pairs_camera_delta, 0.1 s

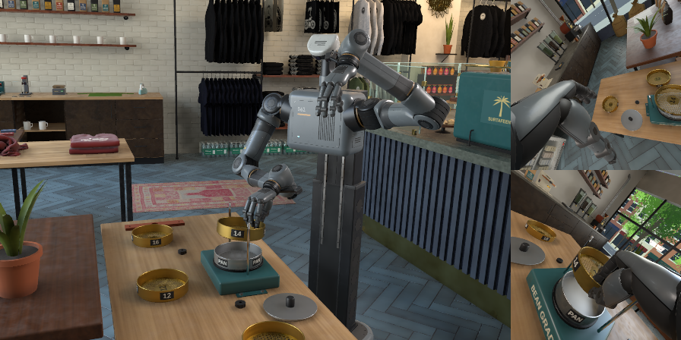R 5 185 1721, -25 96 -11, -52 -23 -82, 0, tips 17 38 123, 24 51 125, 6 51 123, -13 56 120. L 225 -177 1491, -2 97 24, 58 -18 79, 96, tips 17 13 122, 29 -106 123, 6 -107 125, -18 -107 121. Base. Camera 746, 2 -97 -23

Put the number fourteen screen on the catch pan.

R: position x=+0 y=+23 z=+6 rotation rx=-0.3 ry=+0.0 rz=+0.0 thumb thumb_x=+6 thumb_y=+33 thumb_z=-17 index index_x=-2 index_y=-21 index_z=-11 middle middle_x=+0 middle_y=-6 middle_z=-4 ring ring_x=+0 ring_y=-4 ring_z=-2 | L: position x=+0 y=+0 z=+0 | base forward=+0 left=+0 turn_left=+0.0
